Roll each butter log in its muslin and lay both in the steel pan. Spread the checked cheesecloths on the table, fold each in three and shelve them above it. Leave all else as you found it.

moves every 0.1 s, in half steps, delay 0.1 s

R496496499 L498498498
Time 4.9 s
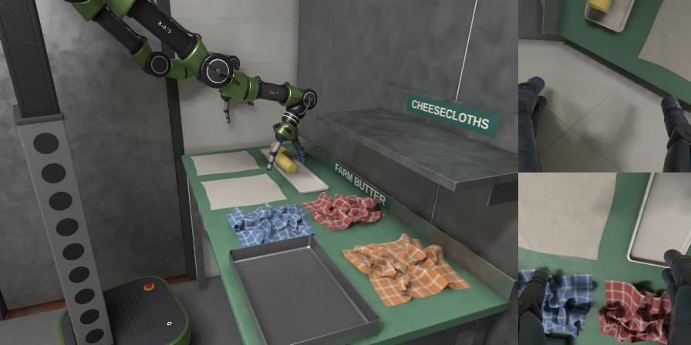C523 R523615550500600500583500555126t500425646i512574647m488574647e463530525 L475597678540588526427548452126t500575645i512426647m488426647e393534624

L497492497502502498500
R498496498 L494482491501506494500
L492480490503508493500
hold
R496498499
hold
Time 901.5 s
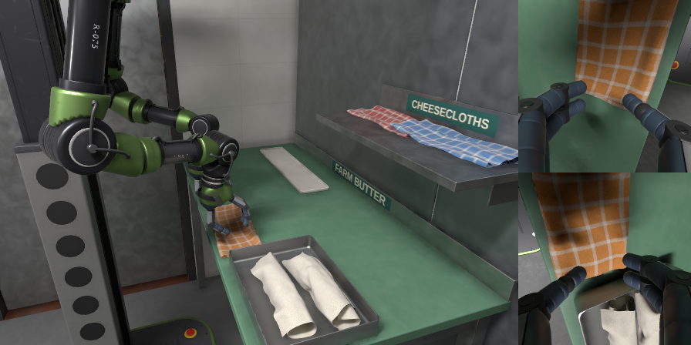C523 R481629463540591513586458528041t500470646i512529647m488529647e418546400 L464628514540591513414542472041t500529646i512472647m488471647e378547535

hold
L498500500
R491500498502500498500t500498500i500502500m500502500 L491502498502500498500t500502500i500498500m500498500
R480502494501500496500 L482504494503500495500
R464508487502500489500t500495500i500505500m500505500 L469508489504500491500t500505500i500495500m500495500
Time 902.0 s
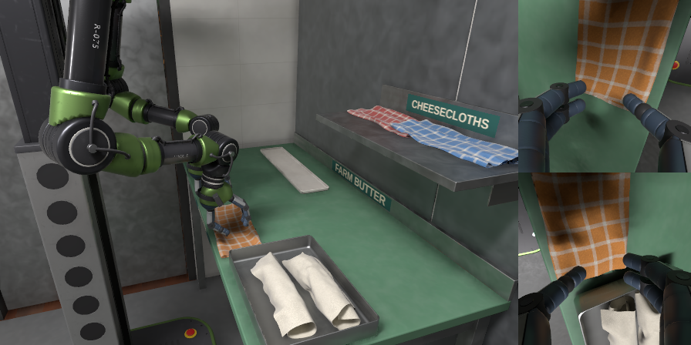C523 R481629463541590513586457528042t500470646i512529647m488530647e418546400 L464629514541590513414543472042t500530646i512471647m488471647e377547535

R451516482505500485500 L458514485505500485500
R446522479506500480500t500493500i500507500m500507500 L453520482506500480500t500507500i500493500m500493500
R448526479508500480500m500505500 L455526483505500478500m500495500
R460532484508498482500t500494500i500506500m500506500 L466532487506500480500t500506500i500494500m500494500
R473538490507498484500 L478538493505500485500
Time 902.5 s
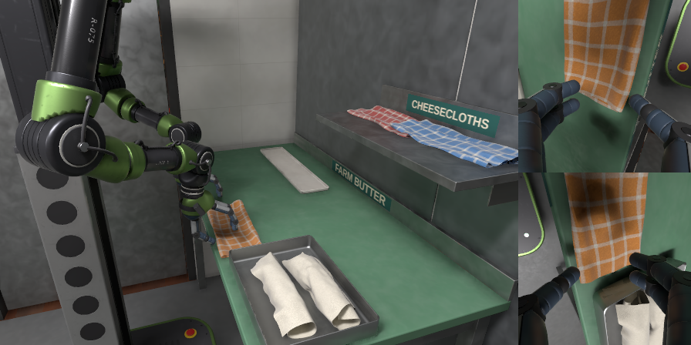C523 R471632460551584516580446526057t500462646i512536647m488537647e418542387 L456632511551584517420554474057t500538646i512464647m488463647e372544544

R487544495505500487500t500497500i500503500m500503500 L489544496503500487500t500503500i500497500m500497500
R493552497504500491500i500502500 L496552499502500491500i500498500m500498500
R496556499i500502500m500502500 L498556500501502494500t500502500i500498500
R498558498502500498500t500499500 L498558500
R498552500m500501500 L498554500500500498500m500499500
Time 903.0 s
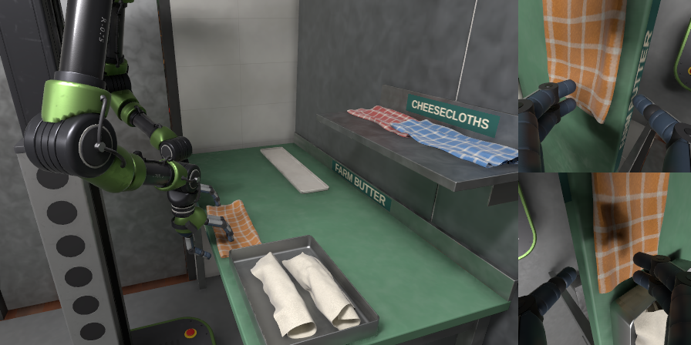C523 R469643459558580519576439524064t500459646i512540647m488540647e424542383 L454643511558579519425561476064t500542646i512460647m488460647e375544549

R498542500500500498500 L498544498500500498500
R498528500 L500528498
R500516500 L498514500
hold
hold
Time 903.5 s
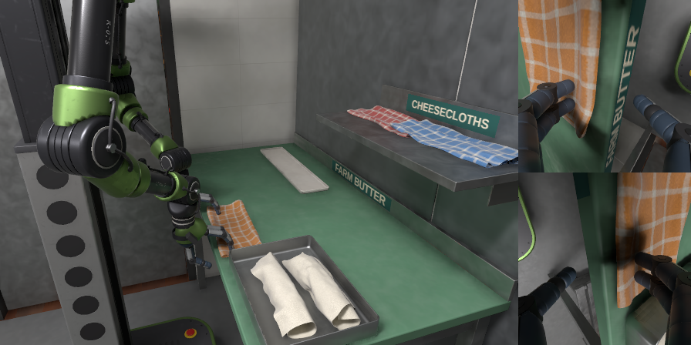C523 R468650459559579519575438524066t500458646i512542647m488542647e427544387 L454650510559578519425562476066t500542646i512458647m488459646e379545547

L500502500
hold
Rt500502500i500496500m500496500 Lt500498500i500503500m500503500
R502500500t500505499 Lt500495499i500504500m500504500
Rt500503500i500497500m500497500 L500500500t500497500i500503500m500503500
R504500499t500503500i500497500m500496500 L498498500t500497500m500503500
